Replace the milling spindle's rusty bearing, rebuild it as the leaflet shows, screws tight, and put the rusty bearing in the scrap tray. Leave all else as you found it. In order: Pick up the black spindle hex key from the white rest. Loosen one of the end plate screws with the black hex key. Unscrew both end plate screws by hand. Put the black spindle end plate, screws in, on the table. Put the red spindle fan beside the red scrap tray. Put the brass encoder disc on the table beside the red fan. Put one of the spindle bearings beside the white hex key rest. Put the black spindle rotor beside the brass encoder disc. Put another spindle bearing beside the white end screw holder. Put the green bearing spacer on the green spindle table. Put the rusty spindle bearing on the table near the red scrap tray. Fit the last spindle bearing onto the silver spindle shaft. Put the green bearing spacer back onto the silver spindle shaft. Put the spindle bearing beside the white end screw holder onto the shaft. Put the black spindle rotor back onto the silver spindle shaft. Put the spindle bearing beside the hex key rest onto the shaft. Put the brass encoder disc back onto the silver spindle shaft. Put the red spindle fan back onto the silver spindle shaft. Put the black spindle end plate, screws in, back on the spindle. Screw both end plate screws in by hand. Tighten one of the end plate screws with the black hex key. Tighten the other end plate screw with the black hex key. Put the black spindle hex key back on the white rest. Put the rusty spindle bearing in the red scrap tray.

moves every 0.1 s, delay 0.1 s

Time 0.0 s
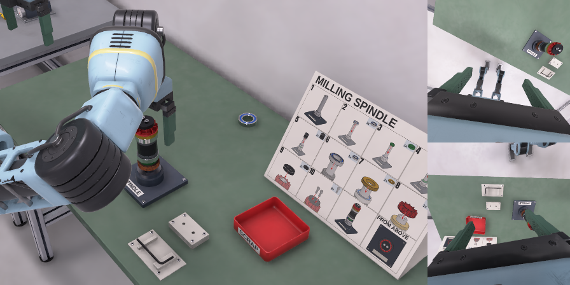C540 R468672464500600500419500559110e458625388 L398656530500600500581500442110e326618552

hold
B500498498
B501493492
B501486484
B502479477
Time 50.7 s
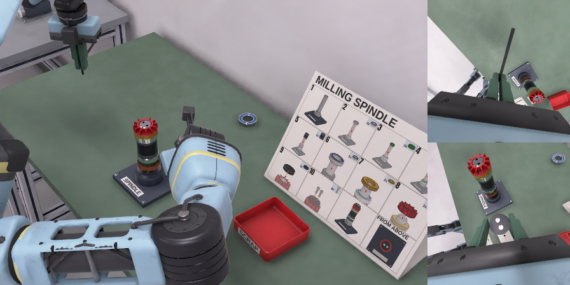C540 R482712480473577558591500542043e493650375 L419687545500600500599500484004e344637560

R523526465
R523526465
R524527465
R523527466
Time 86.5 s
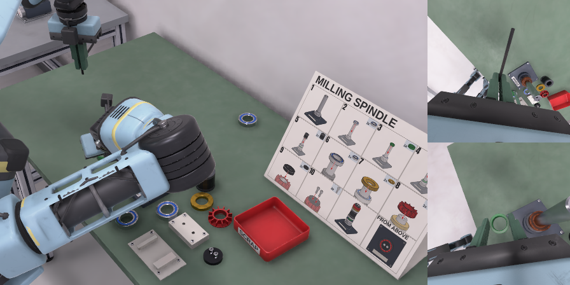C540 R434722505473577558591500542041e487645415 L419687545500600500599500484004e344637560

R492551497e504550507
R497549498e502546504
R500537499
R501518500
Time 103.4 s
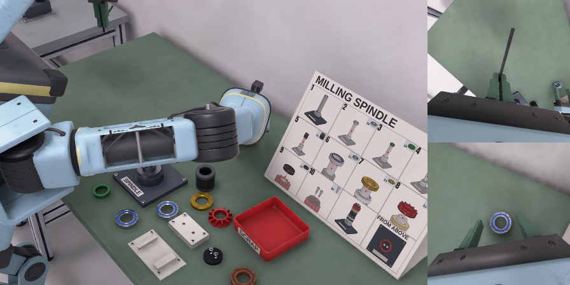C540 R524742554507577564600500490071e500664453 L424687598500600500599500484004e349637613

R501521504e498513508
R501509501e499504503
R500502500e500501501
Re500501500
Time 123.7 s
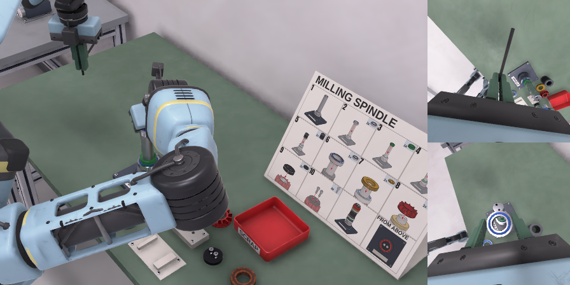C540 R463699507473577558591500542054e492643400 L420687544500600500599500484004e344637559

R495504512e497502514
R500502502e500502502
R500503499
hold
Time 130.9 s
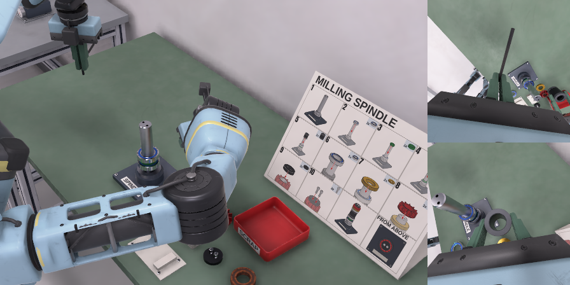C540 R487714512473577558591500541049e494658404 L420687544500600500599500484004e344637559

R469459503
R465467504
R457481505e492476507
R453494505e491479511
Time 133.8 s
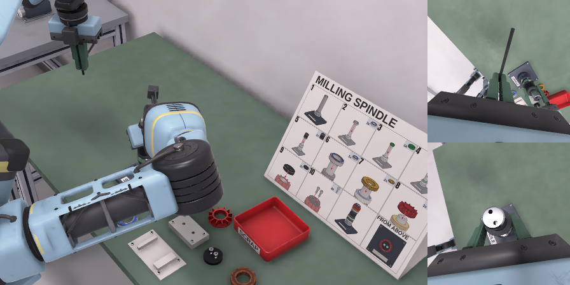C540 R459720515473576559591500542049e491652411 L420687544500600500599500484004e344637559

hold
R500504499500500500517
hold
R500502500
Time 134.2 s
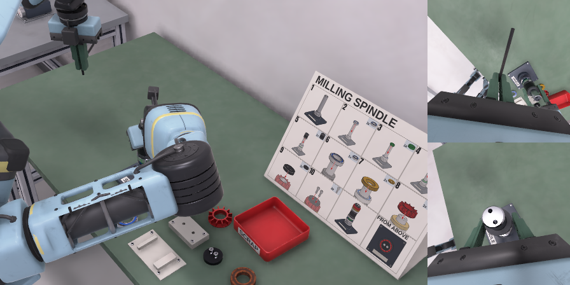C540 R459721514473576559591500542063e491652411 L420687544500600500599500484004e344637559

hold
R501498497
R508489481
R513483465500500500505
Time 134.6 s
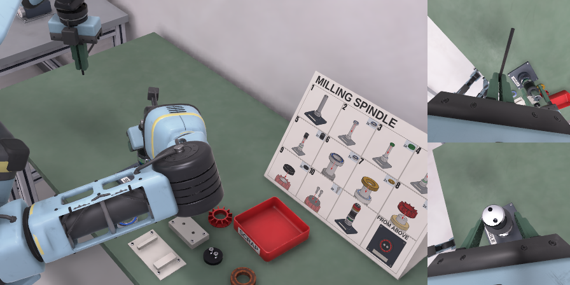C540 R459721513473576559591500542066e491652411 L419687544500600500599500484004e344637559

R502495459
R486513461
R478521463499500500500e500491483
R476522464e502500482
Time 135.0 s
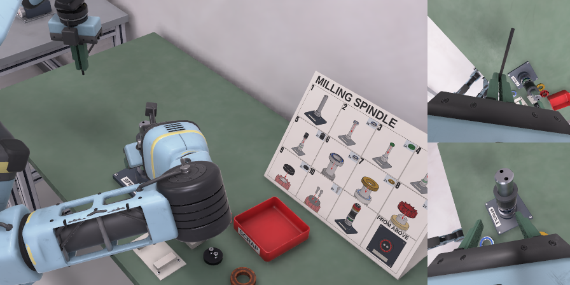C540 R458721496473576559591500542071e494649396 L420687544500600500599500484004e344637559

R477523464e505514478
R480526467e506524480
R487533479
R494538491
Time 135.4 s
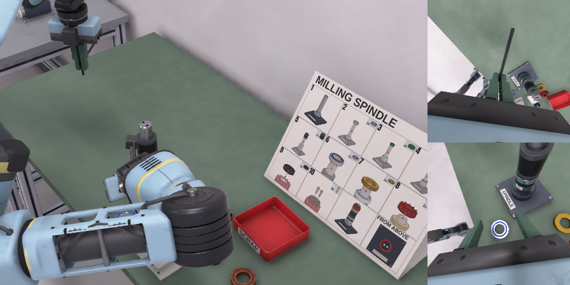C540 R449732482473576559591500541071e495654388 L420687544500600500599500484004e344637559

R498528497
R500512499
hold
hold
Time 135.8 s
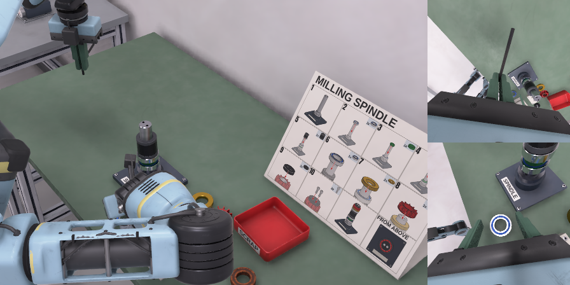C540 R449741480473577559591500541071e496664387 L420687544500600500599500484004e344637559

hold
R499514500
R499525500e500517505
R500520499e499513505
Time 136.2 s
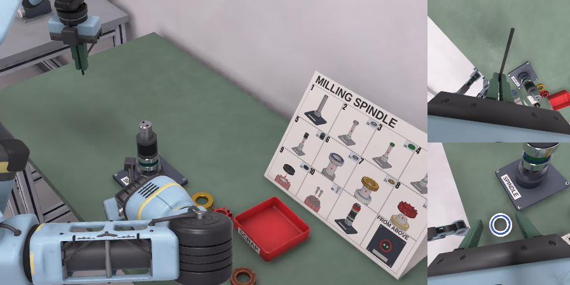C540 R448746480473577558591500541071e496666387 L419687544500600500599500484004e344637559

R501509500e500505501
R500503500e500503500
Re500501500
hold
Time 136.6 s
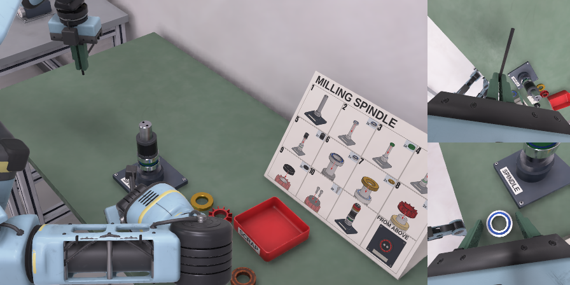C540 R448749480473577558591500541071e496669389 L420687544500600500599500484004e344637559

R500500500500500500460
R500500500500500500460
R500500500500500500460
R500500500500500500490
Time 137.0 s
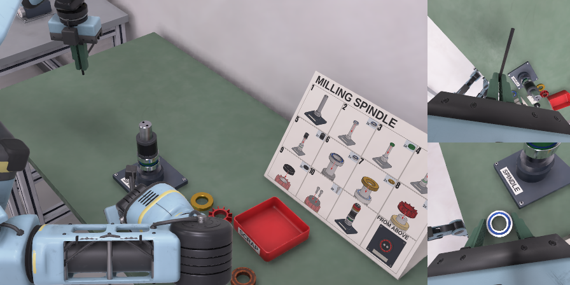C540 R448749480473577558591500541054e496669389 L420687544500600500599500484004e344637559

R500500500500500500490
R500500500500500500490
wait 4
R500477500
R500454501
R502445506e497454499
R503448512e494454505 Le501500500
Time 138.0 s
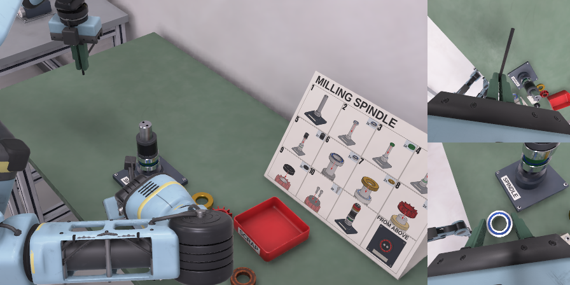C540 R449740480474577559591500541054e496663387 L420687544500600500599500484004e344637559

R506450520e492459510
R508452525e492468511
R508453526e494477508
R508453526e495484508
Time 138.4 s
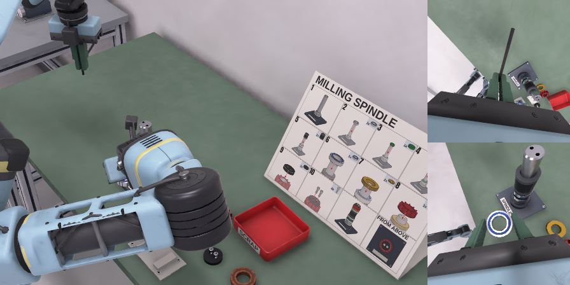C540 R451718488473577558591500542054e493645390 L420687544500600500599500484004e344637559

R509459530e495489515
R511468535e496495522
R514482542e496503532
R515495545e496509536
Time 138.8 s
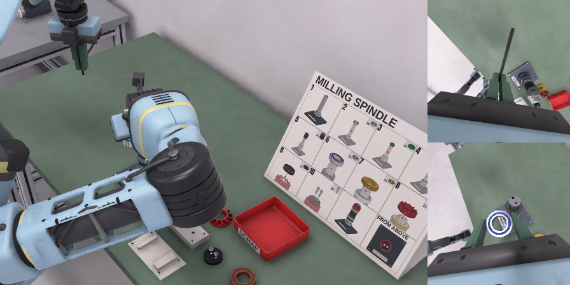C540 R455700501473577558591500542054e491640397 L420687544500600500599500484004e344637559

R510502531
R505503514
R502504502501500499500
R500503499
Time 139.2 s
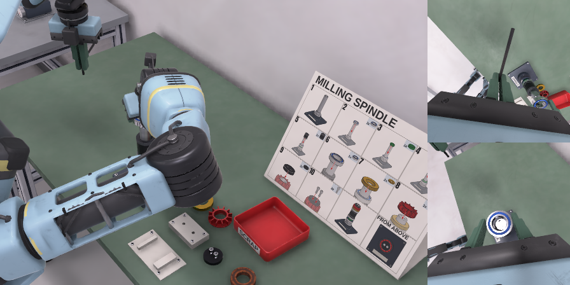C540 R459700515473577558591501542054e490643408 L420687545500600500599500484004e344637559

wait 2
R500500500
R500500500
R500501500
R500505501
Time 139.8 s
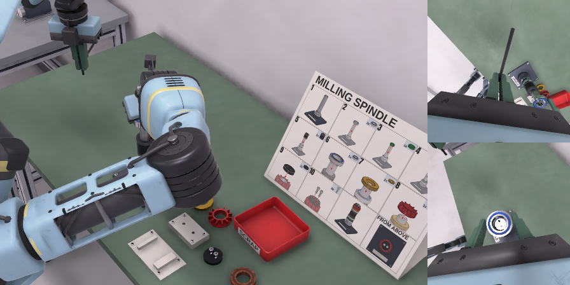C540 R459701515473577558591500542054e490644408 L420687544500600500599500484004e344637559

R500509501
R500512500
R500514500
R500519500
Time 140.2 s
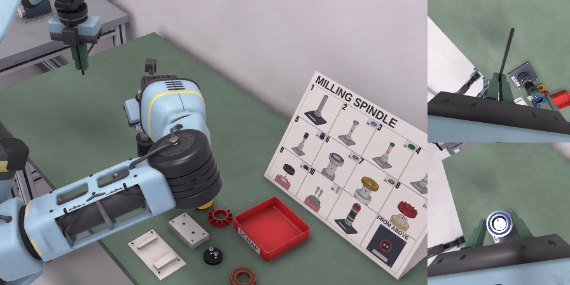C540 R459704515473577558591500542054e490645408 L420687544500600500599500484004e344637559

R500521500
R500518500
R500511500
hold
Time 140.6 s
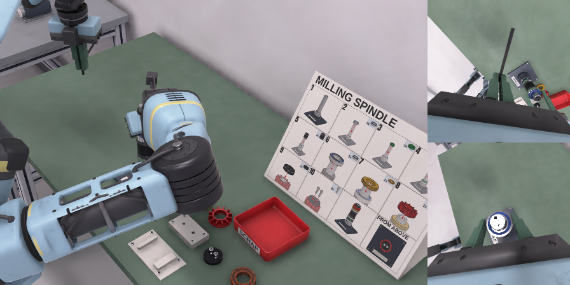C540 R459712515473577558591500542054e491649410 L420687544500600500599500484004e344637559

hold
hold
R500504500499500500517
hold
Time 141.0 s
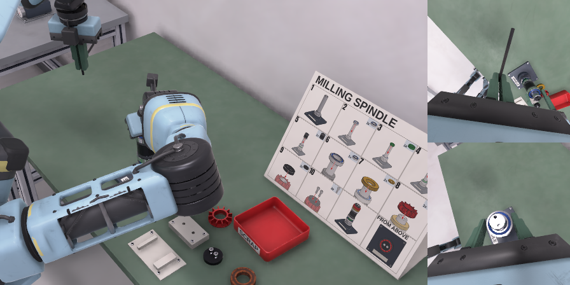C540 R459712515473576559591500542055e491650409 L420687544500600500599500484004e344637559

hold
hold
R505494490
R513484472e506491468
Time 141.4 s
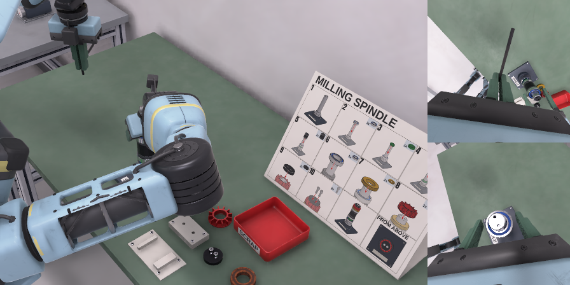C540 R459713514473577558591500542071e491650410 L419687544500600500599500484004e344637559

R522488467e507494462
R528507476e507509472
R532523486
R534529489
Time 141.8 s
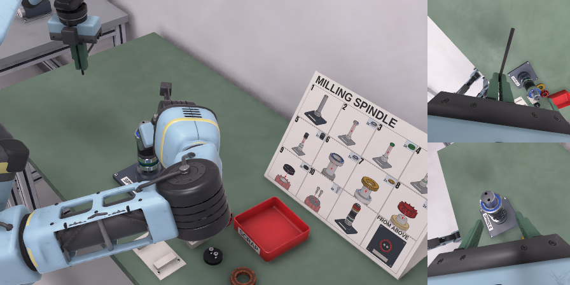C540 R469712503473577558591500542071e494649397 L419686544500600500599500484004e344637559

R534528489
R534526489
R533527489
R530529490
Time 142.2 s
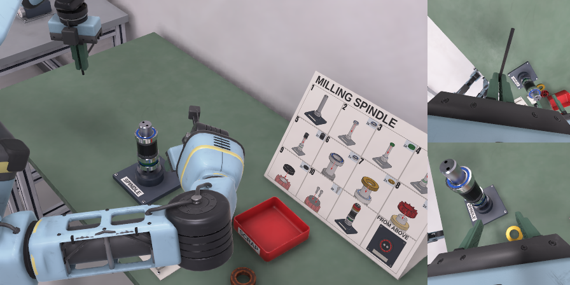C540 R484725498473577558591500542071e496661392 L420687544500600500599500484004e344637559

R523532493
R513538496
R504533499
R501519500
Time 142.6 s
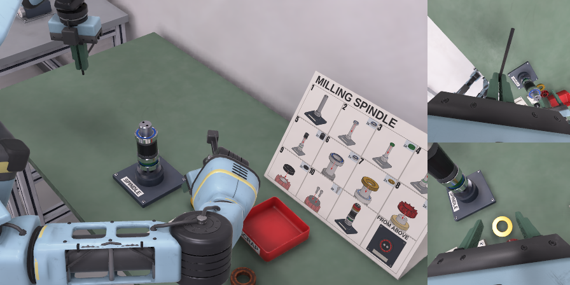C540 R493740496473577558591501542071e496671391 L420687544500600500599500484004e344637559

hold
R500501500
hold
hold
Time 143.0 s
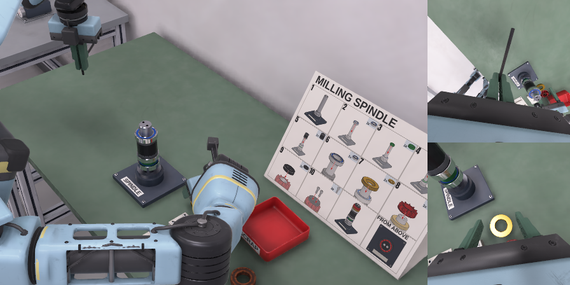C540 R493743496473577558591500542071e496674392 L420687544500600500599500484004e344637559

hold
R500511499
R500521498e499509503
R500519498e499507503
R500508500
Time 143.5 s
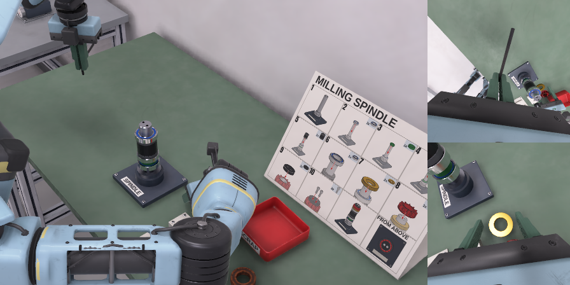C540 R493747495473577558591500542071e495676392 L420687544500600500599500484004e344637559

R500503500
hold
hold
R500500500500500500460
R500500500500500500460
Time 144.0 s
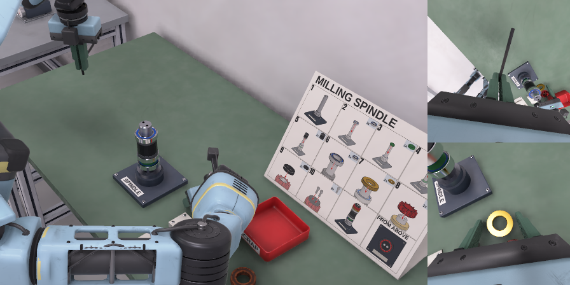C540 R493750495473577558591500542071e495677393 L420687544500600500599500484004e344637559

R500500500500500500460
R500500500500500500460
R500500500500500500490
R500500500500500500490
R500500500500500500490
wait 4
R500480500
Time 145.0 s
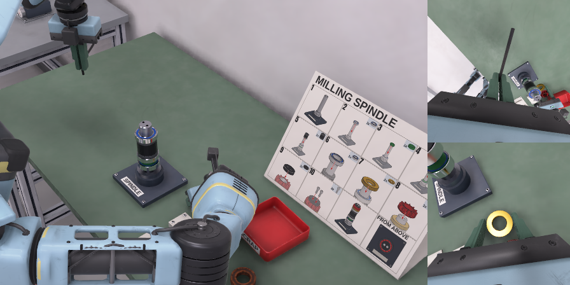C540 R493749495473577558591500542055e495677393 L420687544500600500599500484004e344637559

R499460501
R496450503
R491454504
R486456508
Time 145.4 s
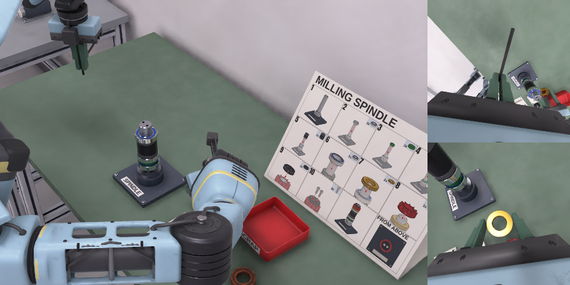C540 R492736496473577558591500542055e496670391 L420687544500600500599500484004e344637559

R481459511e499474507
R477459513e497471509
R477460514
R477459514
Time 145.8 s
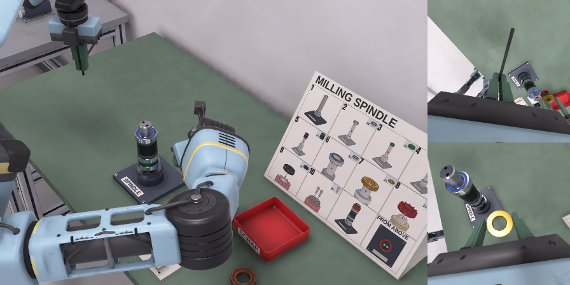C540 R484718500473577558591500542055e496658392 L419687544500600500599500484004e344637559

R476465513
R474467516
R470478518
R464490521e491483524
